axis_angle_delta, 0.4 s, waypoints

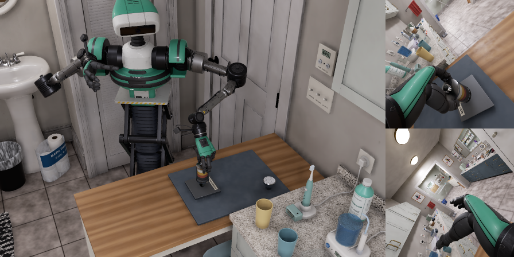R 525 -22 625, 43 90 0, 90 -43 -3, 96, tips 15 -12 123, 21 106 124, 4 106 125, -13 107 122, -28 104 102. L 475 349 147, -1 1 -100, -89 -45 1, 52, tips 16 -14 124, 24 -81 126, 6 -81 125, -10 -41 57, -22 -41 52. Base. Camera 1957 417 1390, -82 -6 -57, -7 100 -1

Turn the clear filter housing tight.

right position: 0.1 0.0 0.0; rotation: -0.26 0.77 -0.58 0.1
left position: -0.2 -0.2 -0.3; rotation: -0.04 0.02 -1.00 46.4; gripper: 3.7; thumb: 0.1 -2.3 -0.4; index: -0.1 1.0 -0.1; middle: 0.0 1.0 -0.2; ring: 0.0 -0.1 -0.1; little: 0.0 0.0 -0.1
base: 0.0 0.0 0.0
